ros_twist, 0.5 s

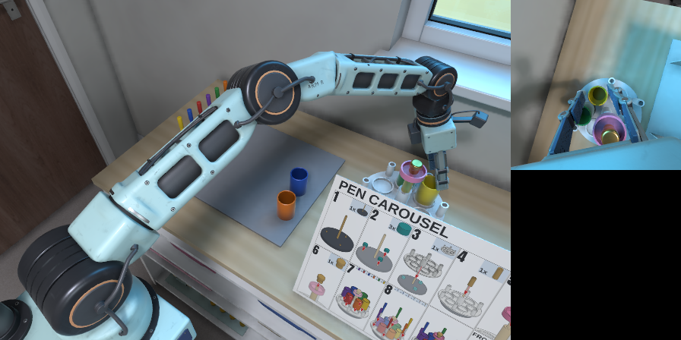R 707 -337 148, 17 -30 -94, -86 -51 1, 54. Base. Camera -7 -331 822, 53 40 -74, 57 -82 -4

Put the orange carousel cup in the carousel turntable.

twist: {linear: {x: -0.042, y: 0.101, z: 0.169}, angular: {x: 0.03, y: 0.02, z: 0.36}}
gripper: {position: 0.054}
cmd_vel: {linear: {x: 0.000, y: 0.000}, angular: {z: 0.000}}
